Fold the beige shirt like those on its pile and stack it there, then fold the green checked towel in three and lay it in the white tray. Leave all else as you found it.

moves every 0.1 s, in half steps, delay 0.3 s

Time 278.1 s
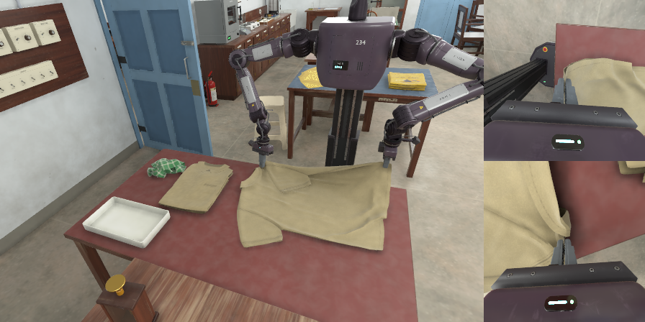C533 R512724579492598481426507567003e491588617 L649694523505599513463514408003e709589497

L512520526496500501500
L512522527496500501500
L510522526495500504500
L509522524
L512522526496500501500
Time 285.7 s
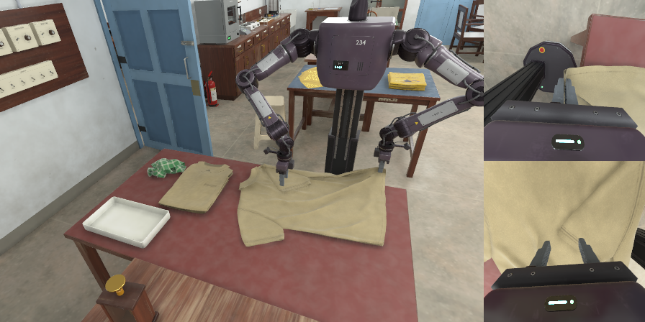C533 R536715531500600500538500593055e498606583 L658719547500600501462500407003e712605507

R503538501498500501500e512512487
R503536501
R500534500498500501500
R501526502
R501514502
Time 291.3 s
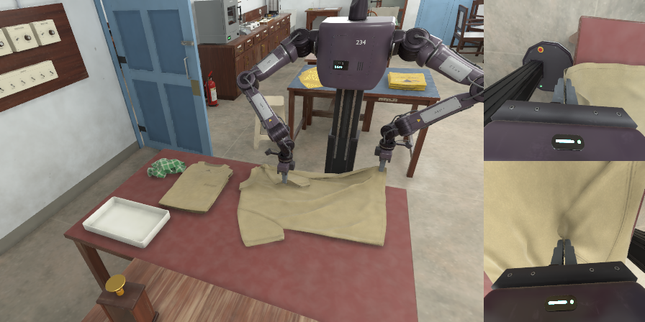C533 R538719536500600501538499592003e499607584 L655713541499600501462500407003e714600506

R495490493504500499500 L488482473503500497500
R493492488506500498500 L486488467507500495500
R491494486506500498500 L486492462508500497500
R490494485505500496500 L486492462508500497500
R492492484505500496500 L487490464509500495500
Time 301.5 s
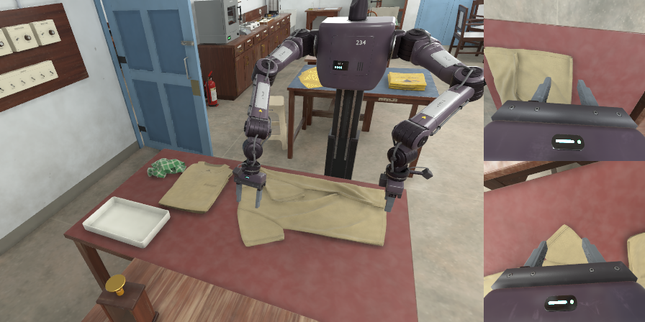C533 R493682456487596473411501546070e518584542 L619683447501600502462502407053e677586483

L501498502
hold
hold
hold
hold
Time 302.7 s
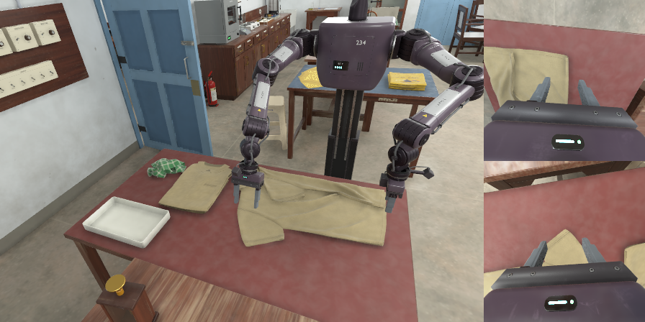C533 R492681455488595471409501541070e518584543 L618681445500600501462501407056e677585483

R502504506e512508491 L501504504e490502497
R503514508e512518491 L501514504e490512497
R502526506e512536491 L501526502e491530499
R502538506e514548491 L501540502e489542500
R502548506e517558489 L499550503e487548500
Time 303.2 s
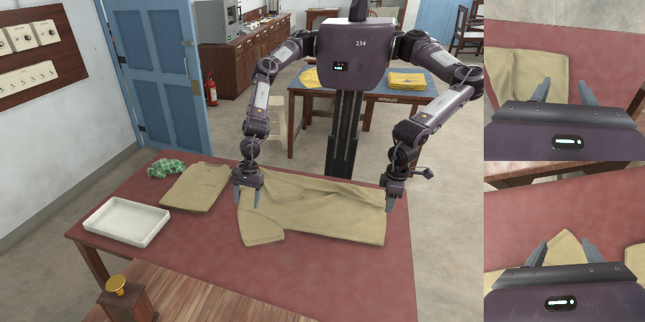C533 R492683455488595471409501541070e517585542 L618683445500600501462500407056e677586482

R501546504e519554489 L499546503e489546500
R502542506e515550490 L501540504e491542499
R502534506e512546493 L501536504e493540498
R501538508e512550493 L501540504e491542499
R501540508e512550493 L501540504e491544499
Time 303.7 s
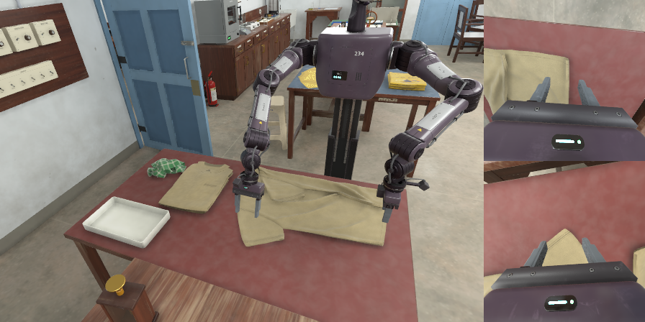C533 R492695455488595471409501541070e519597542 L618696445500600501462501407056e676598483

R502538506e512548493 L501538502e491544499
R502538506e512550493 L501540502e491544499
R502538506e512550493 L501540502e491542499
R502538506e512548493 L501538504e491542499
R502536506e512546493 L501536504e493542498
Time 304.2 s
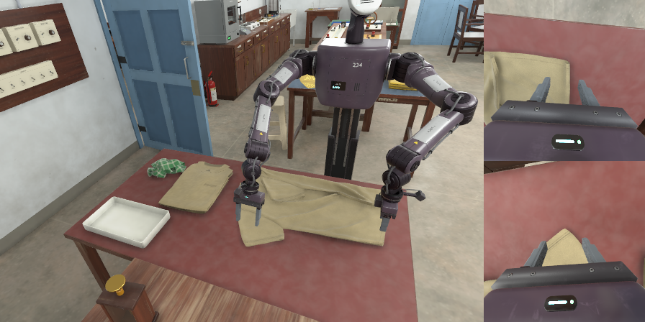C533 R492708455488595471409501541070e519609542 L618708445500600501462501407056e676610483

R502528506e507542495 L501530504e493538498
R502516506e505530496 L501516502e493528498
hold
L499498503
hold
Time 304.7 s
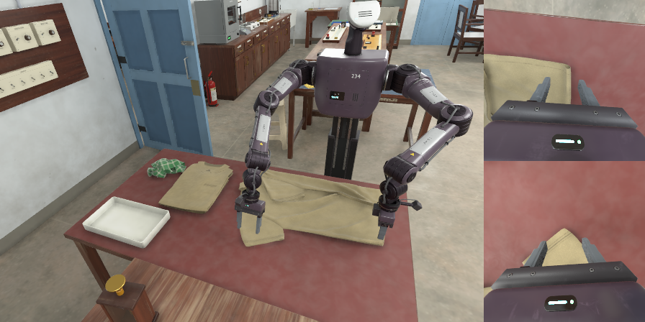C533 R492716455488595471409501541070e518618542 L618716445500600501462501407056e676620482

hold
hold
R499514503 L498516501
R496530501500498500500 L497532499502500499497
R496538501 L497538497
R496536501499500498500 L495536498502500499500
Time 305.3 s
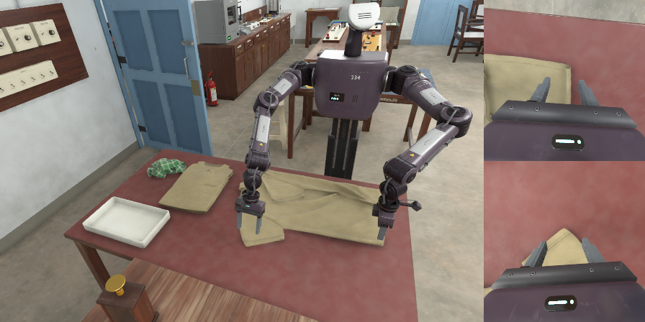C533 R492716455488595471409501541070e519619542 L618716445500600500462500407056e676620482

R499534503497500499500 L496536500
R501528502497498499500 L496534500502500499500
R500518506 L498524501
R503510509 L499514503
R504506511 L501510502
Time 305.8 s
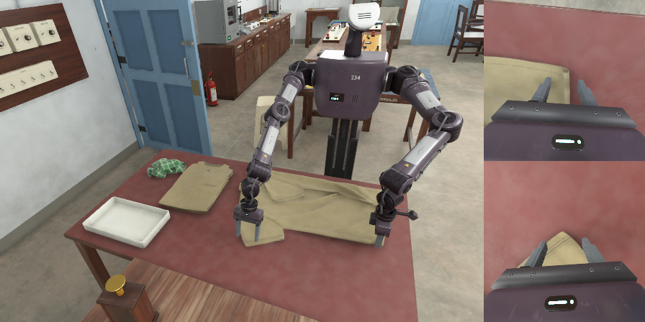C533 R490727453490595471409503540070e533634538 L617727444501600503462503407053e669626483

R505504513 L501508502
R504500511 L501504504
hold
hold
R503500509500500500491 L501502502500500500493
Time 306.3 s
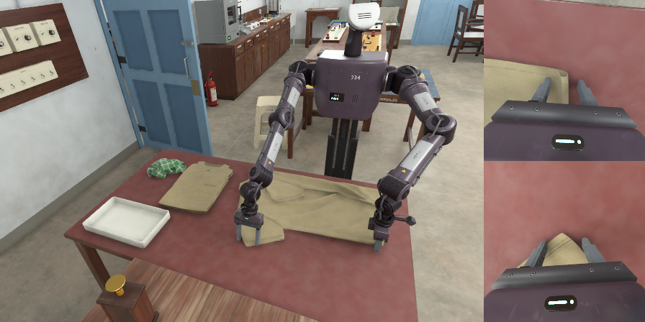C533 R491730453490595470408503540070e534636539 L616731444501600503462503407053e667627483

hold
hold
hold
hold
hold
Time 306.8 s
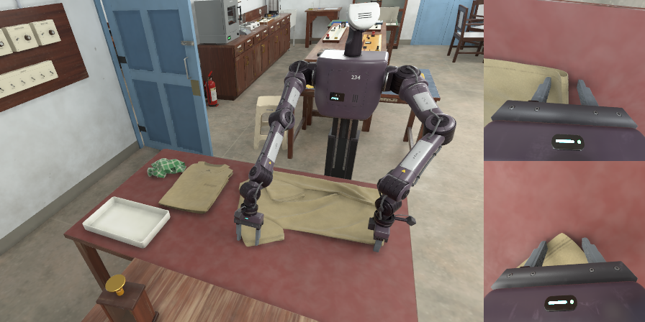C533 R491730453490595470408503540069e534636539 L616731444501600503462503407052e667627483

R502500512501500502490 L501502504497500499493
L502502506
R502500510500500500490e492496503 L503502508500500500493
R502500510500500500490e492496503 L503502509
R499500513501500502490e498500501 L503502509498500501490
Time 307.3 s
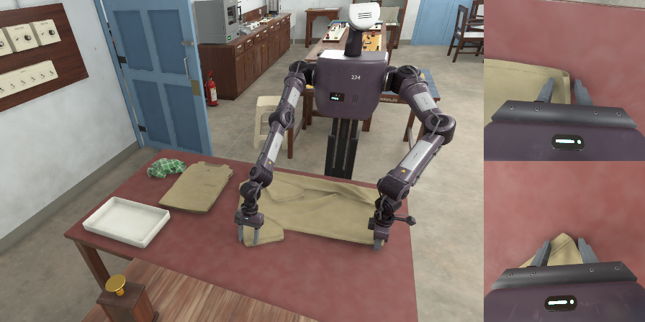C533 R491730453490595470408503540051e534636539 L616731444501600503462503407039e667627483

R500500513501500502490e500502500 L504502511500500500490
R502502510500500500490e501506502 L505502509500500500496
Re503506501 L506502511
L504504511500500500492
R500500513503502501490 L504504511
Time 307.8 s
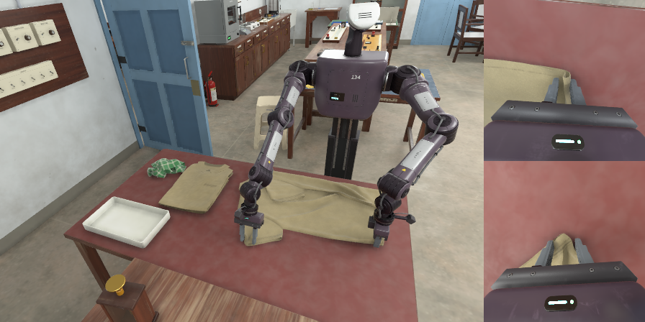C533 R491730453491595470408504540042e533635539 L617731446501600503462503408019e669627483

R500500513503502501490 L505504513500500500495
R502502512501500502490 L505504513
R500502513501500502490 L507504512
R500502513501500502492 L507504512
R500502513501500502493 L507504512
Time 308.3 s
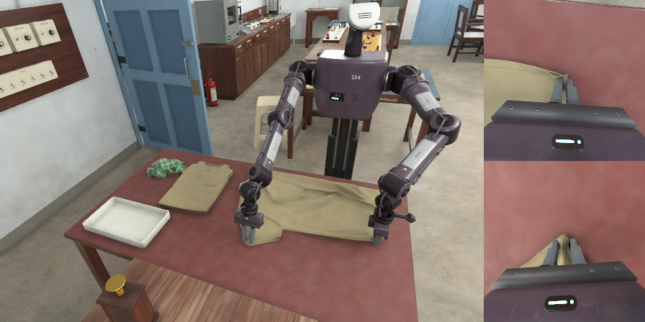C533 R491730453491595470408504540017e533635539 L618731447501600502462502408006e671627484

hold
L503504509
L503504508
hold
R500502513500500500490
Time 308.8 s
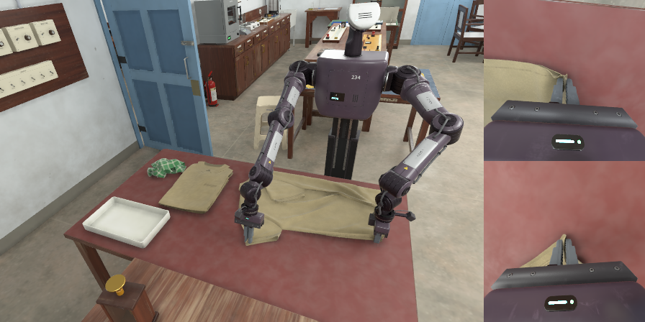C533 R491730453491595470408504539006e533635539 L618731449500600502462502407006e673627484

hold
hold
hold
R499494515503502501500 L505496507
R501486521505502502500 L506488511499500498500
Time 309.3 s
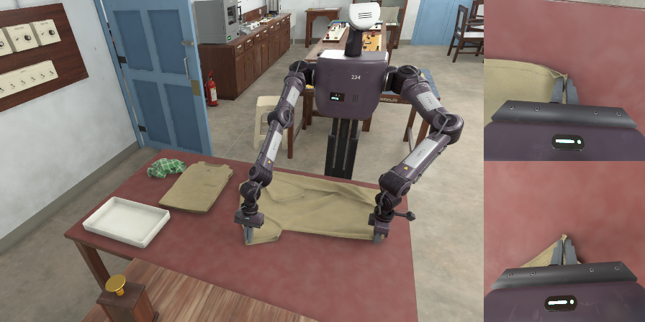C533 R491730453491595470408504539004e533634539 L618731449500600502462502407006e673627484

R505474524507500502500 L506480511498500501495
R507464525506500500500e469460503 L504474511498500501500
R510460526506500498500e472466506 L504470511496500501500
R512462526506500498500e477470506 L504472511
R510468522506500500500e487478505 L503476509498500501500
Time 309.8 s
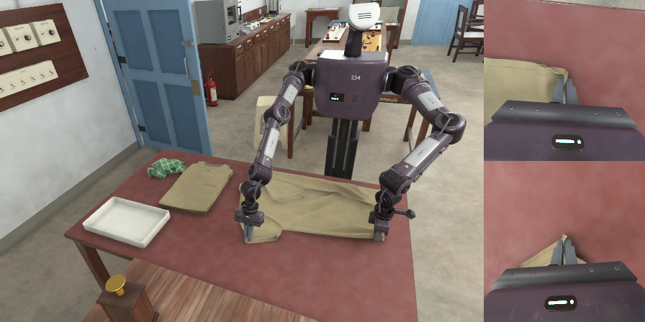C533 R491727455490596473408501540004e525626539 L619728450501600502462502407005e676626484

R509476518e492486501 L505482507
L501490504
R502494506 L501496502
hold
R502498506500502500500
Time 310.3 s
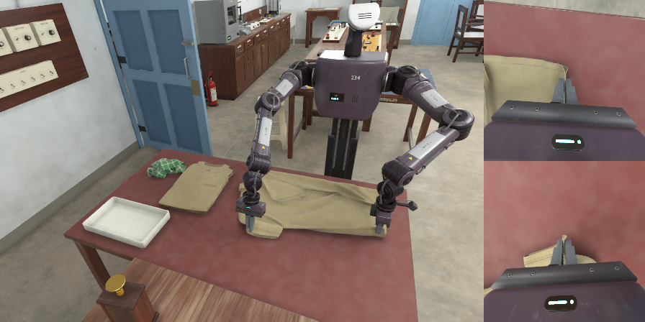C533 R493719459490597477408500540004e519618542 L620722452500600500462500407003e680623484

hold
R502498506
hold
hold
R500498504
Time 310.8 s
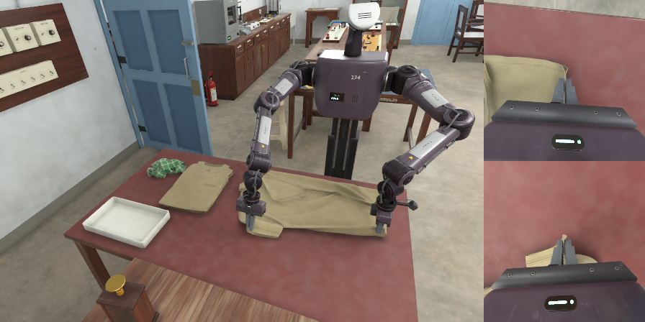C533 R493719459490597478409500541004e519618542 L620722452500600500462500407003e680623484

hold
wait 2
R507478519502500499500 L502492506498500501500
R512456532 L503488509
R514448538502500499500 L505484513498500501500
R514450538 L503484514496500501500
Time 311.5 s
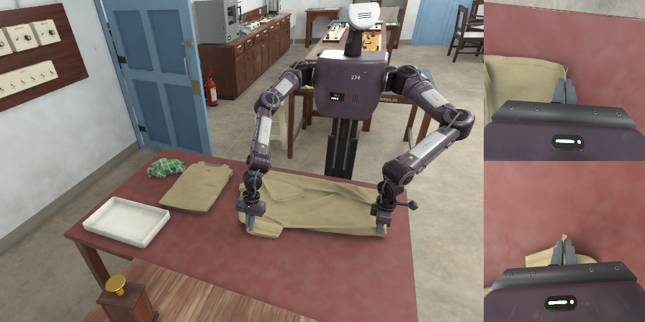C533 R494718460491597478409500541004e517616543 L620722452500600500462500407003e681623484

R513450536502500499500 L504486511
R514452533504500499500 L505488509498500501500
R514454533 L503488509
R514452533 L504486511498500501500
R517456541501500497500 L506486515496500501500
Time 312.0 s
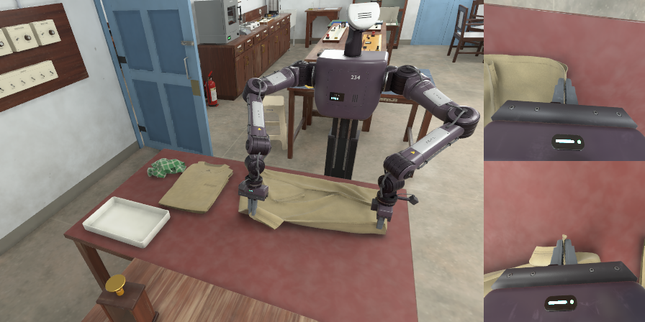C533 R497704470491597480409500540004e506604552 L621718455499600497462497407003e685621485

R519462551 L507490519496500501500
R520466554 L509490518496500501500
R521466552e485474533 L507490519496500501500
R522466549e487476533 L506492517496500501500e511492502
R521466550 L508492516494500502500
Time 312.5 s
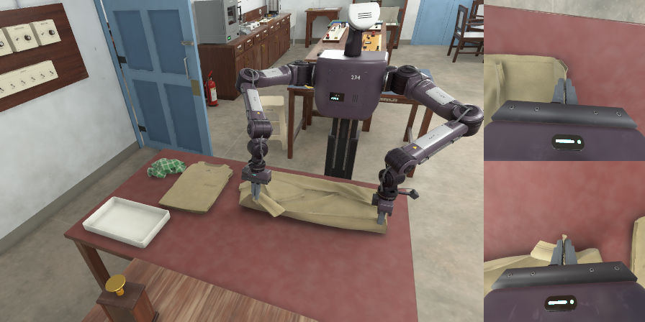C533 R502692481492598480409501540004e498597564 L623715459498600494462494408003e690620486

R521466550 L508490516
R521468552 L506490517497500503500
R522478554 L506494517495500504500
R522488554 L509498518494500502500
R522494554 L509498518494500502500
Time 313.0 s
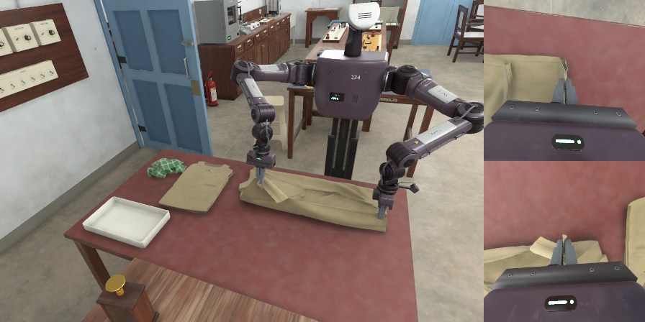C533 R508683495492598480409501540004e493592576 L624713463496599490463490408003e694619487

R521494552 L508498516494500502500
R522494554 L508498516494500502500
R522494554 L509498518494500502500
R522494554e496500529 L507498519494500502500
R522496554e498496529 L506498517494500502500
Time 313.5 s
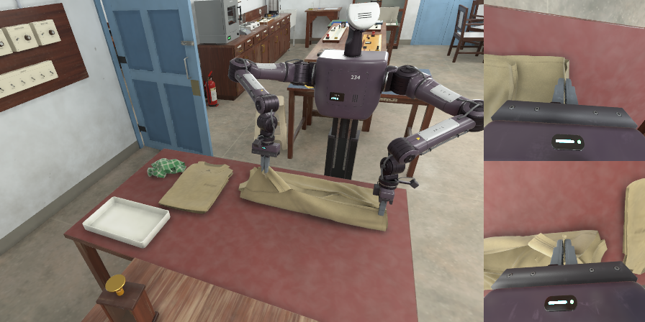C533 R513681509492598480408501540004e490593588 L626712467494599485463484409003e699619490

R521506550e497506527 L507502514494500502500
R520518548 L507506514496500501500
R519524546 L508508516496500501500
R519524546 L508508516494500502500
R520522548 L506506517494500502500
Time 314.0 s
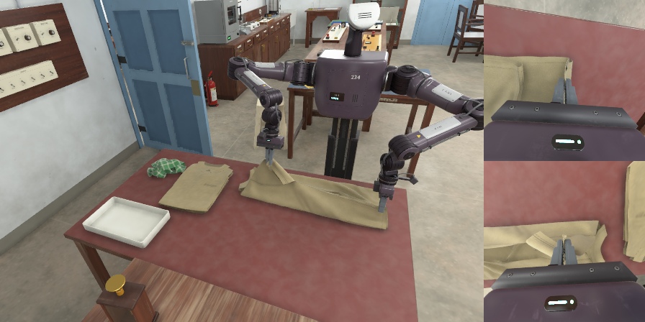C533 R519682523492598480409501540004e488594597 L628713471492598481463479409003e703619492

R520524548 L508506516494500502500
R520524548 L508508516494500502500
R519522546 L506508517495500504500
R517524547 L507508514495500504500
R517526547 L507508514494500502500
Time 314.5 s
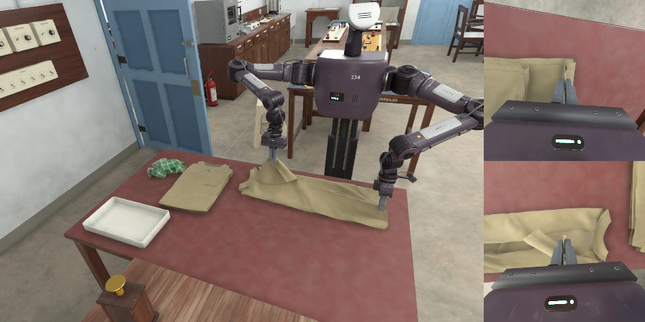C533 R524689536492598480408501540004e488599606 L630715475491597476464474411003e706620494

R518530542 L505508513494500502500
R515536535e500520517 L504508511
R512540532e502522516 L505510509496500501500
R512542534e504520518 L505512509494500502500
R514540533e504520516 L505510509494500502500e502500506
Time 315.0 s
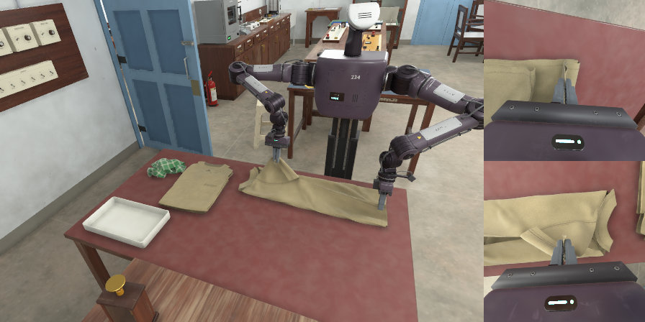C533 R529698547492598481409500540004e488605613 L631718479488595471464469412003e709621496

R514538533500500500500e504516518 L503508509496500501500
R514542533e505514513 L503510508496500501500
R513542529e501514515 L503512509494500502500
R509538524e504512511 L505510509495500504500
R508538521 L505512509497500503500
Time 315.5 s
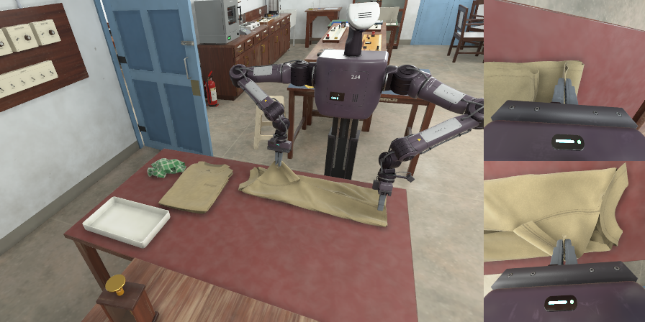C533 R532710556492598481408500540004e489610618 L632721481487594468465465413003e710622498

R507538519 L505512509496500501500
R506534517 L503512508494500502500
R504520511 L502506506
hold
L503500501
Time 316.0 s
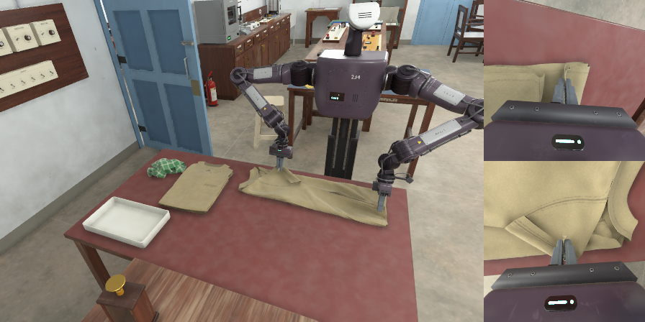C533 R534721561492598481409500540004e490613619 L633725483485592464466461415003e712623499

hold
hold
hold
R502500499
R501500497
hold
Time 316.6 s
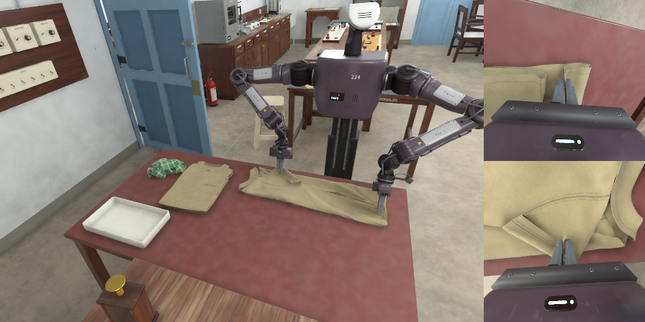C533 R534721562492598481409501540004e490613620 L633725483485592463466460415003e713623500

hold
hold
R497484486 L499494498502500499500
R490468472 L497490497504500499500
R486462467 L498488494504500499500
R486462469 L498488494503500497500
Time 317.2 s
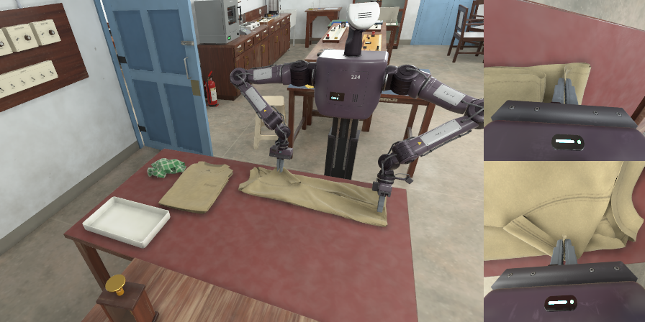C533 R534721561492598481409500540004e490613618 L633725483485592464466461415003e712623500

R488462468 L499488496503500497500
R488464468 L499488496504500499500
R486464469 L498488494504500499500
R488462468 L498488494506500498500
R487462464 L497490492506500498500
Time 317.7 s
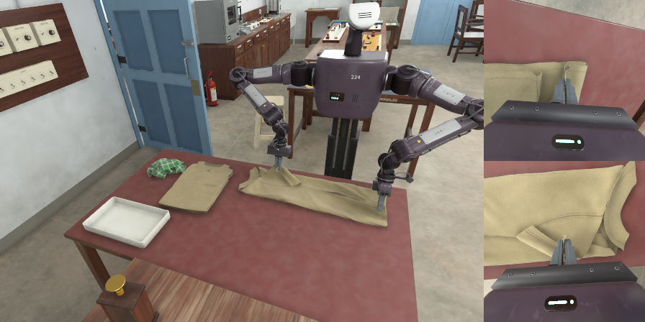C533 R530710550492598481409501540004e489611614 L632722481487594467465465413003e711622498

R483464459498500501500 L496490489506500498500
R481462456496500501500 L495492487506500498500
R484462457 L495492487506500498500
R484462457499500503500 L493492488504500499500
R484462457497500503500 L493492488504500499500
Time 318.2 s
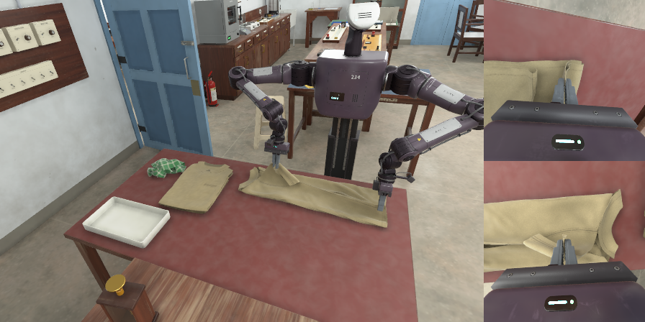C533 R526701541492598480409501540004e488608609 L631719478489595472464470412003e708621496

R482462458 L495490487505500496500
R482462458498500501500 L495490487506500498500
R482462458498500501500 L493492488506500498500
R484462457496500501500 L495492487506500498500
R485462459496500501500 L495490487506500498500
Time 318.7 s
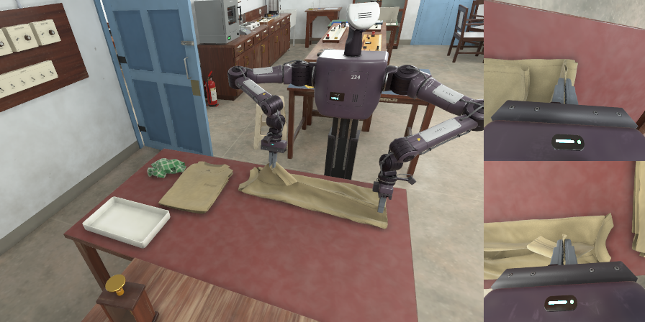C533 R521689527490597478409500540004e487605602 L629717474491597477464475410003e705621494

R485462459496500501500 L495490487506500498500
R483462459 L495492487504500499500
R482466458498500501500e503484469 L495492487503500497500
R482492458496500501500e506488464 L493496488506500498500
R482518458 L495500487506500498500
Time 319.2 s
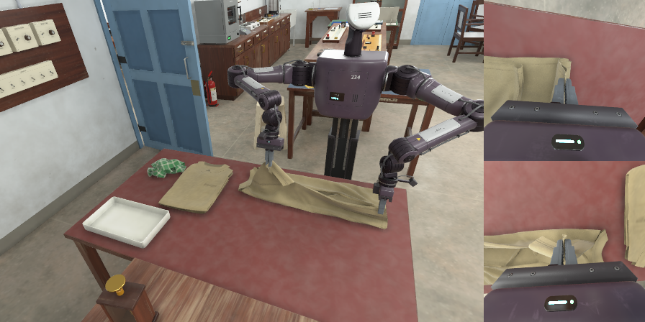C533 R516680516490596475409501540004e488602595 L628715470492598482463480409003e702620491

R482528458496500501500 L495502487506500498500
R486528462 L493502488506500498500
R492516479 L497500492
R498502494
hold
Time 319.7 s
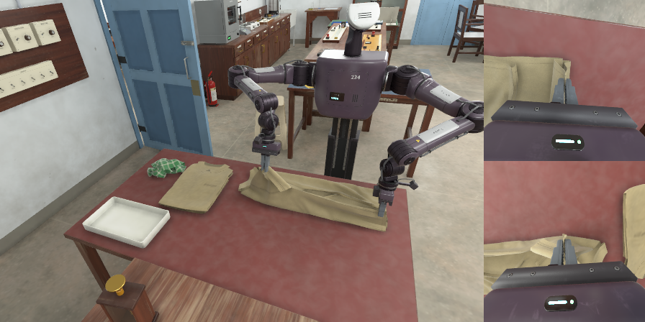C533 R511682503489596474409501540004e489602587 L626715466494599487463486408003e697620489

hold
hold
hold
L500500500
L502502499
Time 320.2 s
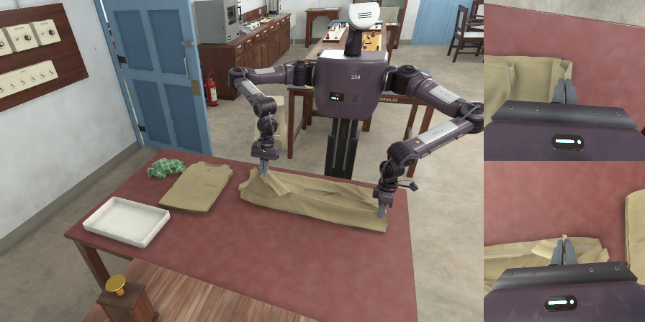C533 R511683502489596473409501540004e489602586 L626715465495599488463487408003e697620489

L503500501
hold
hold
hold
R494512483 L498500494502500499500
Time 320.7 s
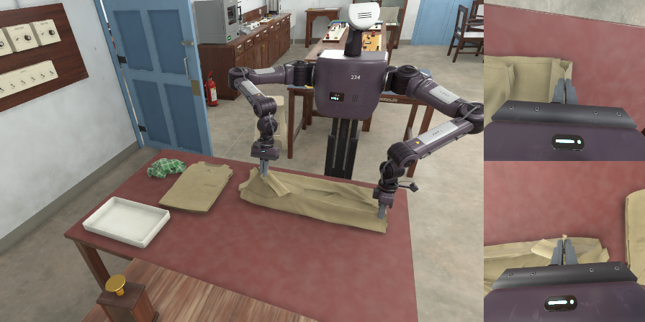C533 R511683501489596473409501540004e489602586 L626715465495599488463487408003e697621489

R484526463498500501500 L496502489504500499500
R481530456496500501500 L493502486506500498500
R484526463 L495502487e477494489
R501512502496500501500 L501498502e494494496
R516496539494500502500 L509494518496500501500
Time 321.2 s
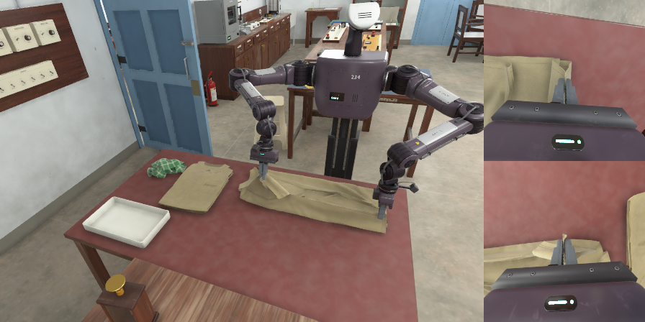C533 R508687496489595473408501540004e490604581 L625716463496599490463489408003e694621488

R523488557494500502500 L512492526492500503500
R523490556496500501500 L512494526492500503500
R519508546498500501500 L510500522494500502500
R516526537 L506506517494500502500
R515534535498500501500 L508508516492500503500
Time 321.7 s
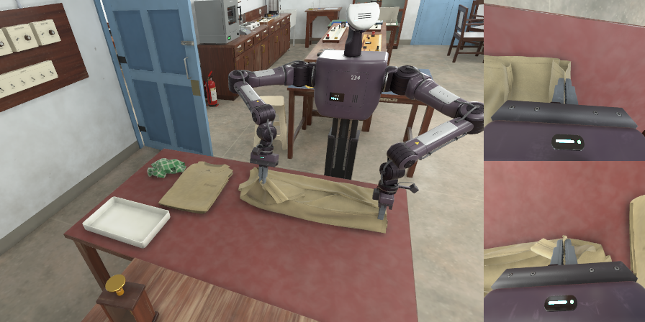C533 R510689501487594468408501540004e488605589 L626715465495599487463486408003e698620489

R515532535 L510508520492500503500
R516530539498500501500 L510506522492500503500
R516530539e499506515 L510506522492500503500
R516532537498500501500e499504515 L510506520491500503500
R515530535 L507506519491500505500
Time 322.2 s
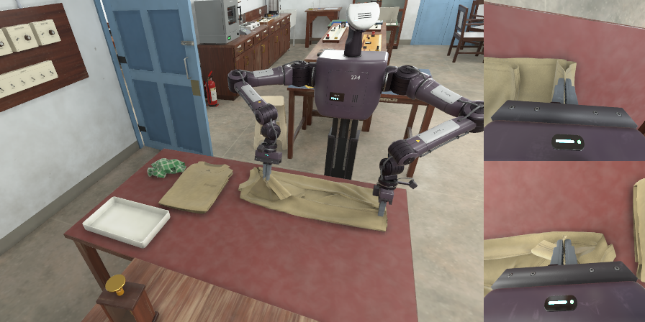C533 R515697512487593467408501540004e488609596 L628717471492598480463479409003e702621492

R516530537498500501500 L510506520493500505500
R514530538 L510506520492500503500
R515532539498500501500 L510508520492502503500
R515532541496500501500 L509512518494500502500
R517530541 L506512517494500502500
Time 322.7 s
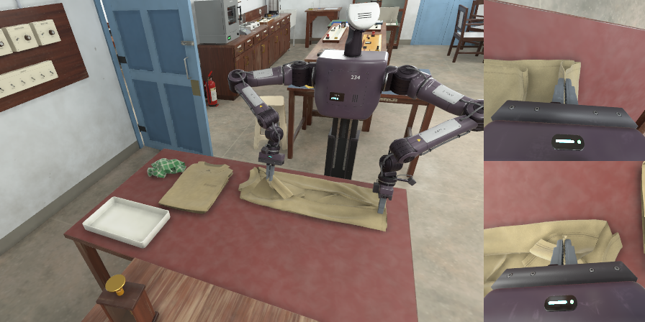C533 R519705521486593466408501540004e487611602 L630719476489596474464472411003e707622495

R516530539498500501500 L508512516492500503500
R517532541498500501500 L508514516493500505500
R517532541496500501500 L508512516493500505500
R517532541 L508512516492500503500
R516528539 L506510515494500502500
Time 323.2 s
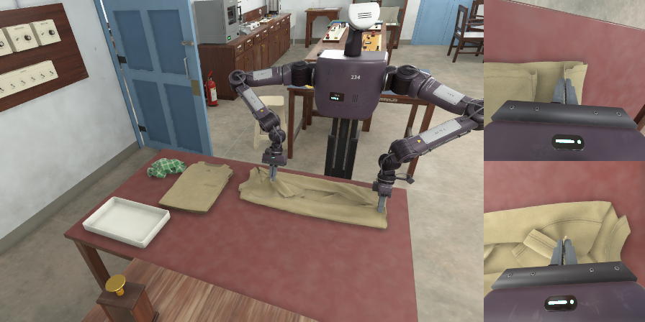C533 R523714532485592464408501540004e488614609 L632722480487594468465465413003e711623498

R508516523498500501500 L504506511496500501500
R503506508
hold
hold
R501498502
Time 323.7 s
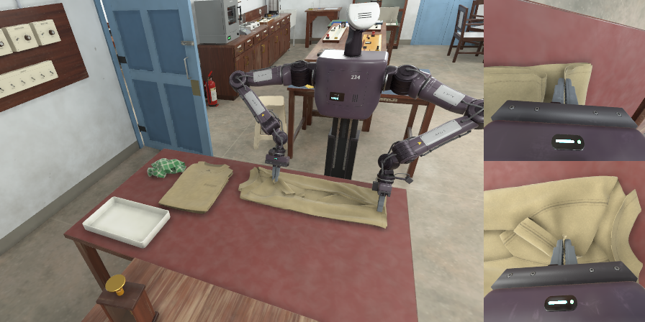C533 R526721540484591462409501540004e489615614 L634725484485592463465460415003e713624500

hold
hold
L503498501
hold
L501498502
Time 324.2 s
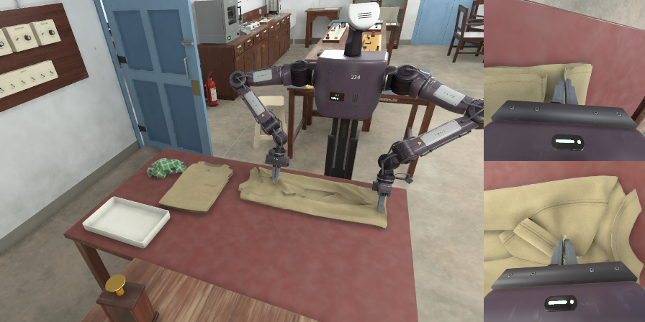C533 R526721540484591462409501540004e489615614 L634725483485592463466460415003e713624500

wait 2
R505502507502500499500 L501500504
R507504514 L505502507498500501500
R510506520502500499500 L506502511
R511508524504500499500 L507502512496500501500
R512508526504500499500 L507502512
R512508526504500499500 L507502512496500501500
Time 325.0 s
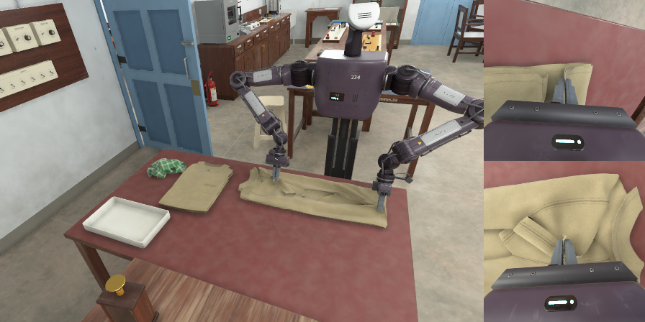C533 R527722542485592463409501540004e489615614 L634725484485592463466460415003e714624501

R512508526504500499500 L507504512496500501500
R511508524504500499500 L507504512496500501500
R510508520504500499500 L505502509
R506506517 L503502508498500501500
R503504509502500499500 L502500506
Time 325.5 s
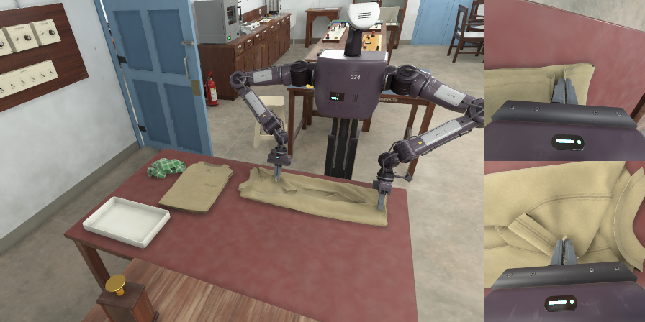C533 R530724548486593467409501540004e489616616 L636726487484590460466457416003e716624503

hold
hold
R501498502 L501500502
hold
R501498502500500500514 L501500502500500500515
